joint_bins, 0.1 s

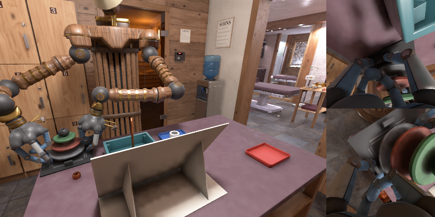R joints 82 64 -95 109 82 -86 0, 557 -385 32, -3 34 -94, 89 43 13, 54, tips 0 -31 181, -26 0 114, 0 43 179, -12 12 180. L joints 13 63 -92 104 62 -74 -62, 517 -223 30, 1 -35 -94, 89 43 -15, 47, tips 0 24 175, 16 -21 179, 0 -43 179, 26 0 114. Torso joints 372. Base. Camera 1294 -85 469, -89 32 -32, 34 94 1

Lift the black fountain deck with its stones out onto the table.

128 128 128 128 128 128 128 52 128 128 128 128 128 128 128 128 128 128 128 128 128 128 128 128 128 128 128 78 128 129 127 130 128 128 128 128 128 128 128 128 128 128 128 128
